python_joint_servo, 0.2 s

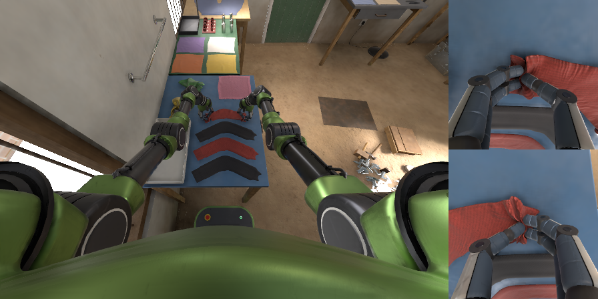R joints -2 48 30 40 -64 102, 743 -134 775, 0 0 -100, -40 -92 0, 0, tips 0 -6 142, 12 8 144, -12 9 144. L joints -4 48 30 39 -60 107, 747 118 775, 0 0 -100, 47 -88 0, 0, tips 0 6 141, 12 -9 144, -12 -9 144. Torso joints 589. Base. Head 0 63. Camera 98 0 1575, 45 0 -89, 0 -100 0
right.servo_j([-0.035, 0.836, 0.527, 0.698, -1.121, 1.781])
right.gripper.move(0.000)
right.move_thumb(0.000, -0.006, 0.142)
right.move_index(0.012, 0.008, 0.144)
right.move_middle(-0.012, 0.009, 0.144)
left.servo_j([-0.064, 0.838, 0.524, 0.682, -1.055, 1.869])
left.gripper.move(0.000)
left.move_thumb(0.000, 0.006, 0.141)
left.move_index(0.012, -0.009, 0.144)
left.move_middle(-0.012, -0.009, 0.144)
torso.move(0.589)
base.move(0.000, 0.000, 0.000)
head.move(0.001, 1.101)

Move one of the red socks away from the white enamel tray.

right.servo_j([-0.040, 0.850, 0.500, 0.702, -1.107, 1.775])
right.move_thumb(0.000, -0.002, 0.141)
right.move_index(0.012, 0.005, 0.143)
right.move_middle(-0.012, 0.005, 0.143)
left.servo_j([-0.067, 0.852, 0.494, 0.688, -1.042, 1.860])
left.move_thumb(0.000, 0.002, 0.140)
left.move_index(0.012, -0.005, 0.143)
left.move_middle(-0.012, -0.006, 0.143)
head.move(0.003, 1.100)
